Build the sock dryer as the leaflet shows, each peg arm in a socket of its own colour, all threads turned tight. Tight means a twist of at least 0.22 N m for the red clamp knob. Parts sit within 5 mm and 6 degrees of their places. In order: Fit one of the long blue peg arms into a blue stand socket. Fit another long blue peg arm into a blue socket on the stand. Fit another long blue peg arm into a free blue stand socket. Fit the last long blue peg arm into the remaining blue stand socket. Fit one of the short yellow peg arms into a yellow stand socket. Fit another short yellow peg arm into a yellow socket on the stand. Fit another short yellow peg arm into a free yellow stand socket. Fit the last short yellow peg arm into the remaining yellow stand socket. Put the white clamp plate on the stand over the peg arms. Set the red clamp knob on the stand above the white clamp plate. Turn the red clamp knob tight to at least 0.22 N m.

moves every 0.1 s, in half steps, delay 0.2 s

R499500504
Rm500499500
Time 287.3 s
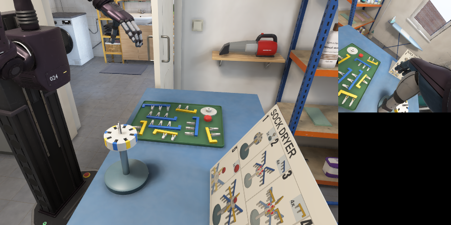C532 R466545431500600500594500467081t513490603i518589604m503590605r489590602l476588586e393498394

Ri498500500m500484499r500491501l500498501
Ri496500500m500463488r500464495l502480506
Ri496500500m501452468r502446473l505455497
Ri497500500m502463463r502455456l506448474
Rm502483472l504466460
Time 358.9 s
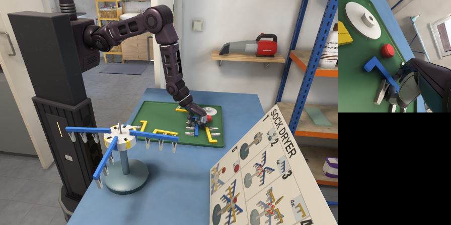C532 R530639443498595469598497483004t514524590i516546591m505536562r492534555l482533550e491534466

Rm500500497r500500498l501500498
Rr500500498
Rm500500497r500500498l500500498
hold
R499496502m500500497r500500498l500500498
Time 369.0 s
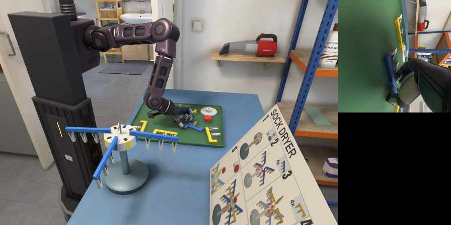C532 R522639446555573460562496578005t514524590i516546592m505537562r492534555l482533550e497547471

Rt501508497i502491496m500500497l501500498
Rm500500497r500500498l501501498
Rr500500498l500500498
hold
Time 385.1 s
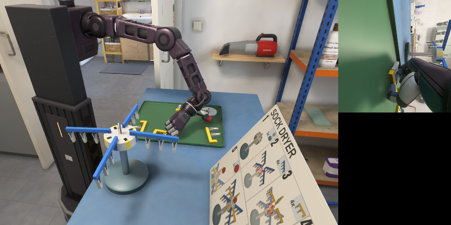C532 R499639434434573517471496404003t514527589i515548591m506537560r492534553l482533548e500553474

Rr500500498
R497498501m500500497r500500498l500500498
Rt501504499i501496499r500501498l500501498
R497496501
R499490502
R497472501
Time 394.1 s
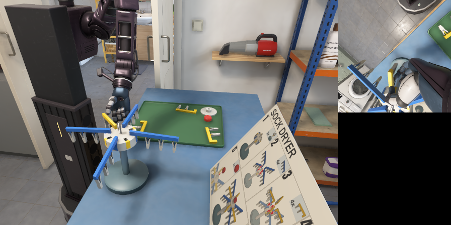C532 R453595396485511402499599511012t514522591i514557591m506537562r492534555l482533550e466503453

R534418532505506483500e521436595
R561426532510512469500
R590452535514518454500
R614480538516522442500
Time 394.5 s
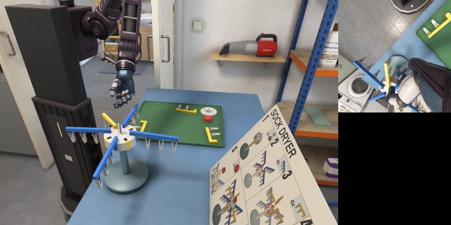C532 R458582403484514402507599513012t514522591i514557591m506537562r492534555l482533550e471493467

R625506542518524436500
R627524544520524435500
R623538543520524435500
R619550542520524437500
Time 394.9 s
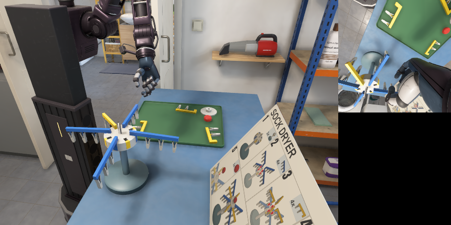C532 R480580411478533408546587520012t514522591i514557591m506537562r492534555l482533550e469486477

R612560537517522440500
R610570537516520442500
R604576537516520444500
R601584538517520445500
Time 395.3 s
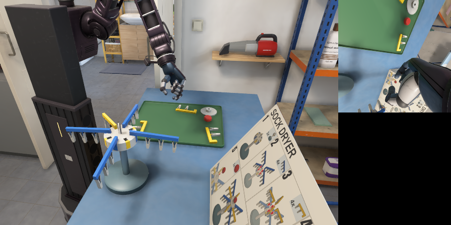C532 R504591419481553417579558519012t514522591i514557591m506537562r492534555l482533550e465492463

R597590537514518448500
R594596536514518450500
R584594533513516454500
R575590530511514459500
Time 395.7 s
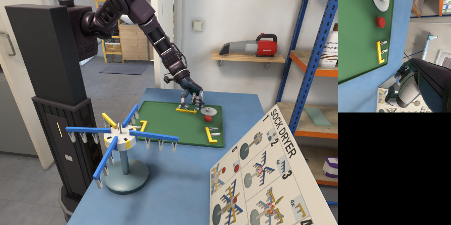C532 R523608426491566426596525511012t514522591i514557591m506537562r492534555l482533550e467513446

R557574524508510467500
R540552519505506477500
R522528511504504487500
hold
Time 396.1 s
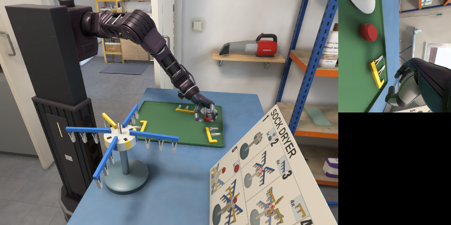C532 R537625431502572431600500503012t514522591i514557591m506537562r492534555l482533550e475536444

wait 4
R499500502
hold
R499500502
hold
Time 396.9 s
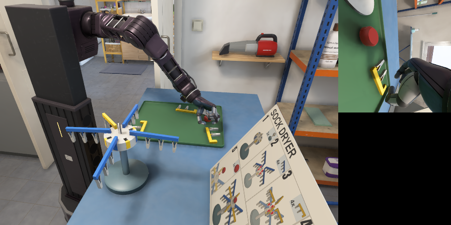C532 R539628432504573432600496502012t514522591i514557591m506537562r492534555l482533550e477541445

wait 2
R501510503
R503524503
R503540503
R503548503498502499500
R503540503e510542509
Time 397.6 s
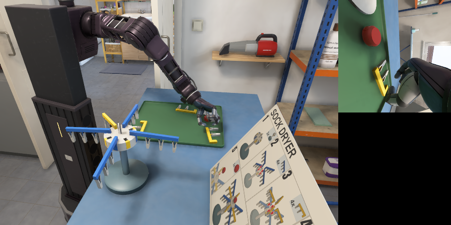C532 R540630432504573432600496502012t514522591i514557591m506537562r492534555l482533550e478543446

R501528503e496538499
R497514501
hold
hold
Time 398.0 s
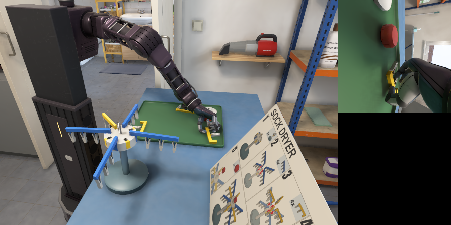C532 R541639432504573431600496501012t514522590i514557591m506537562r492534555l482533550e480550447

Rt501498501
hold
Rt501504501i500495500
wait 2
Ri500495500
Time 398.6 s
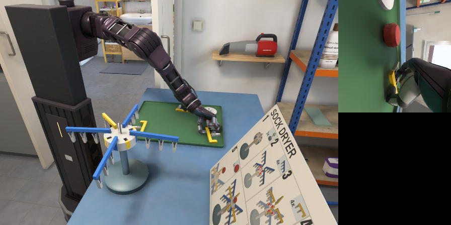C532 R541639432504573431600496501011t513523590i514556591m506537562r492534555l482533550e480551447

hold
Rt501497500i500495500
Ri500495500
Ri501495500
R497500503i501495500
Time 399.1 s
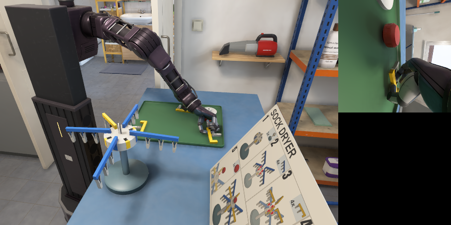C532 R541639432504573431600496501005t514526590i515550591m506537562r492534555l482533550e480551447

Ri501495500
Ri500495500
Rt500502500i500499499
Rt501506498i501497497m499500499r500500499l500501499
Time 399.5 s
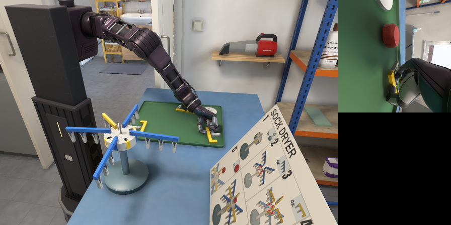C532 R541639432504573431600496501006t514523590i516546592m506537562r492534555l482533550e480551447

Rt501509497i501494496m500500497r500500497l501500498
Ri501492496
Rt501507497m500500497l501500498
Ri502491496m500500497r500500498l501500498
Rr500500498
Rm500500497r500500498l500500498
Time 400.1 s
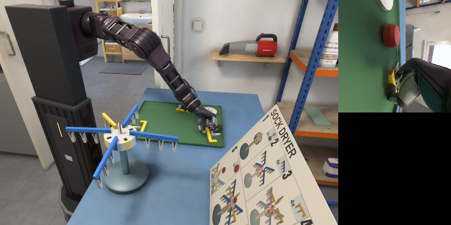C532 R541639432504573431600496501003t514526590i515546591m506537559r492534553l483533548e479551447

hold
R499496504m500500498r500500498l500500498e503494503
R499484504m500500498r500500498e501480503
R499466504e503464503
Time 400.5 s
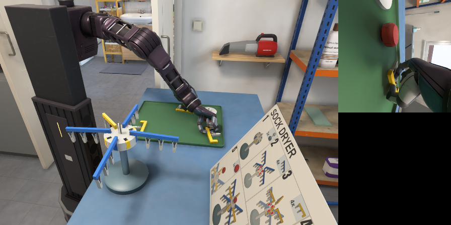C532 R541638431504573431600495501003t515526590i518546592m506537556r492534551l482533545e479551447

R497450503t501506497i499493495m500501498r500501498l500501499e500454500
R497440503t501503499i498495497e498444499
R497438501t501502499i498496497e498442499
R499442502m500500501r500501500l500501500e500446500
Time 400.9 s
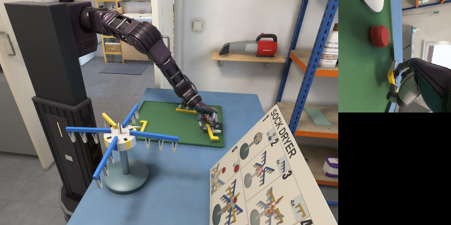C532 R541633432504573432600496501003t514526590i518546592m506537554r492534549l482533544e479545447

R499450502e501452503
R499452502e501452503
R499452504e501452503
R499448504e500452500
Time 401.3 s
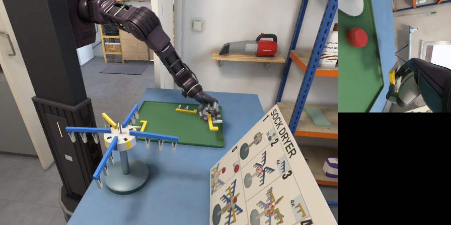C532 R541621432504573432600496501004t515526590i516546592m506538554r492535548l482534543e479534447

R497454503e500458500
R497458501e501460503
R499460502e503462503
R501466504e505466506
